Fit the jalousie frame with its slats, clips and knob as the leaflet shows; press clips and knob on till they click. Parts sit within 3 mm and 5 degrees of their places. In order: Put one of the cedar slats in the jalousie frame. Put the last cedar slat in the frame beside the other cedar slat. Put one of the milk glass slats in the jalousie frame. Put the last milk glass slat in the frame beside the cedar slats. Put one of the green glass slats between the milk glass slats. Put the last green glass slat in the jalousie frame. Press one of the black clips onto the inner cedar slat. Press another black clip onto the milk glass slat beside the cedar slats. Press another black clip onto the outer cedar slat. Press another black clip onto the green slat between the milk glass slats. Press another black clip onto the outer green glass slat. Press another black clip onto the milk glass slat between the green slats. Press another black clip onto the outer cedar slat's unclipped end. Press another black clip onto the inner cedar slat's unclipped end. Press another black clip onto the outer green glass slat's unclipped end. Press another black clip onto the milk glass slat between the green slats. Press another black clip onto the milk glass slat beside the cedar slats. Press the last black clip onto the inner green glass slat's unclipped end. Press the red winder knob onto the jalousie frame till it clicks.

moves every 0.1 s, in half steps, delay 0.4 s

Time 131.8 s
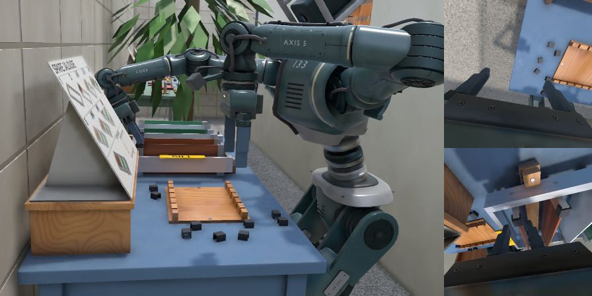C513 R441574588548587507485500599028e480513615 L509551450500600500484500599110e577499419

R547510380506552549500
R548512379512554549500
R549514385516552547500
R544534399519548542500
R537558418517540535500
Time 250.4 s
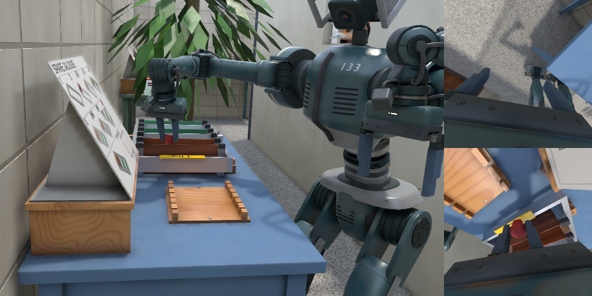C513 R464568564503594533400500509030e483515618 L573551420500600499445500583110e648499420

R489500479499428501500
R489500479499426501500
R488500478500426500500
R489500476500426500500
R492500476500426500500
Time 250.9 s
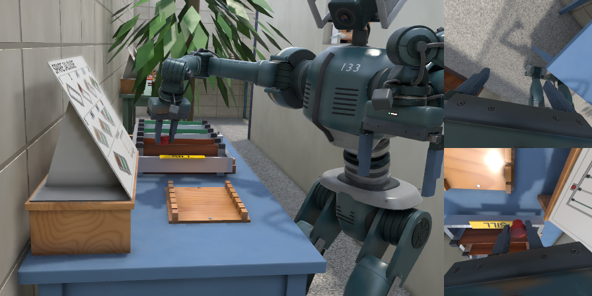C513 R461568560483594530413500450030e483515618 L573551420500600499445500583110e648499420

R492500476500426500500e512496519
R492500476500426500500
R493500478500426500500
R495500476500426500500
R495500476499428501500
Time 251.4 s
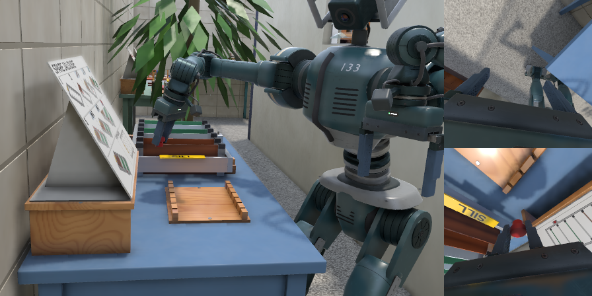C513 R458568554467594512465499406030e485515622 L573551420500600499445500583110e648499420

R495500476499426501500
R496500478500426500500
R499498477500428500500
R498500479500430500500
R498500485500444500500e500498500
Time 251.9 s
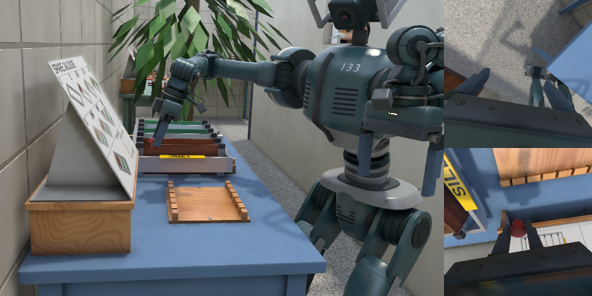C513 R456568547468594486538500408030e489516628 L573551420500600500445500583110e648499420

R499500489499462501500e500496500
R500498494499480501500e500492497
hold
hold
hold
